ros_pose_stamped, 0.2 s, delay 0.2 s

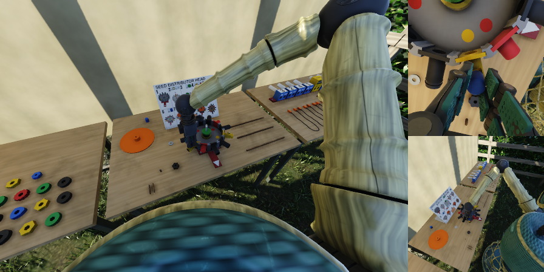R 589 35 941, 0 -1 -100, -95 -31 0, 21. Base. Head -4 48. Camera 127 -6 1494, 67 -4 -74, -6 -100 0
pose: {position: {x: 0.5885, y: 0.0349, z: 0.9406}, orientation: {x: 0.810, y: -0.586, z: 0.003, w: 0.003}}
gripper: {position: 0.0211}
base: {forward: 0.0000, left: 0.0000, turn_left: 0.000}
head: {pan: -0.064, tilt: 0.838}

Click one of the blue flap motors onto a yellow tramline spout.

pose: {position: {x: 0.5887, y: 0.0347, z: 0.9394}, orientation: {x: 0.810, y: -0.586, z: 0.000, w: 0.005}}
gripper: {position: 0.0403}
